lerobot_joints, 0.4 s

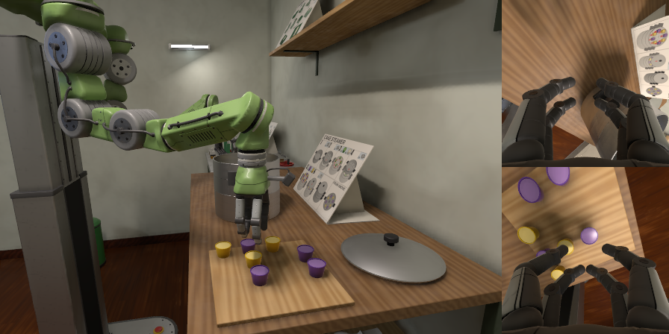R joints 34 -1 70 34 134 129 -146, 475 -460 970, 0 0 -100, -41 -91 0, 50, tips 18 -33 147, 18 33 147, -18 8 147, -18 -8 147. L joints 21 -14 55 83 147 139 -100, 512 269 1024, 32 -23 -92, 75 -53 40, 30, tips 18 23 147, 18 -23 146, -18 -23 147, -18 23 146. Torso joints 799. Base. Camera 364 -1035 1242, 18 96 -21, 98 -19 -2
{"right_j1.pos": 33.8, "right_j2.pos": -1.1, "right_j3.pos": 70.1, "right_j4.pos": 33.9, "right_j5.pos": 133.8, "right_j6.pos": 129.0, "right_j7.pos": -146.0, "right_grip.pos": 39, "right_thumb_x.pos": 18.4, "right_thumb_y.pos": -32.8, "right_thumb_z.pos": 146.6, "right_index_x.pos": 18.4, "right_index_y.pos": 33.0, "right_index_z.pos": 146.7, "right_middle_x.pos": -18.4, "right_middle_y.pos": 8.2, "right_middle_z.pos": 146.9, "right_ring_x.pos": -18.4, "right_ring_y.pos": -8.2, "right_ring_z.pos": 146.9, "left_j1.pos": 20.6, "left_j2.pos": -13.8, "left_j3.pos": 54.5, "left_j4.pos": 82.6, "left_j5.pos": 147.2, "left_j6.pos": 139.2, "left_j7.pos": -100.0, "left_grip.pos": 24, "left_thumb_x.pos": 18.1, "left_thumb_y.pos": 23.3, "left_thumb_z.pos": 146.5, "left_index_x.pos": 18.4, "left_index_y.pos": -22.9, "left_index_z.pos": 146.4, "left_middle_x.pos": -18.4, "left_middle_y.pos": -22.7, "left_middle_z.pos": 146.8, "left_ring_x.pos": -18.4, "left_ring_y.pos": 23.3, "left_ring_z.pos": 146.4, "t1.pos": 798.7, "forward.pos": 0.0, "left.pos": 0.0, "turn_left.pos": 0.0}

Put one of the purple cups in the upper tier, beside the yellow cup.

{"right_j1.pos": 35.1, "right_j2.pos": 0.0, "right_j3.pos": 62.0, "right_j4.pos": 35.8, "right_j5.pos": 138.9, "right_j6.pos": 120.4, "right_j7.pos": -141.2, "right_grip.pos": 39, "right_thumb_x.pos": 18.4, "right_thumb_y.pos": -32.7, "right_thumb_z.pos": 146.6, "right_index_x.pos": 18.4, "right_index_y.pos": 33.1, "right_index_z.pos": 146.9, "right_middle_x.pos": -18.4, "right_middle_y.pos": 8.0, "right_middle_z.pos": 146.8, "right_ring_x.pos": -18.4, "right_ring_y.pos": -8.0, "right_ring_z.pos": 146.8, "left_j1.pos": 20.6, "left_j2.pos": -13.8, "left_j3.pos": 54.5, "left_j4.pos": 82.6, "left_j5.pos": 147.2, "left_j6.pos": 139.2, "left_j7.pos": -100.0, "left_grip.pos": 24, "left_thumb_x.pos": 18.1, "left_thumb_y.pos": 23.9, "left_thumb_z.pos": 146.6, "left_index_x.pos": 18.4, "left_index_y.pos": -22.6, "left_index_z.pos": 146.4, "left_middle_x.pos": -18.4, "left_middle_y.pos": -22.9, "left_middle_z.pos": 146.8, "left_ring_x.pos": -18.4, "left_ring_y.pos": 23.6, "left_ring_z.pos": 146.4, "t1.pos": 798.7, "forward.pos": 0.1, "left.pos": -0.1, "turn_left.pos": 0.0}
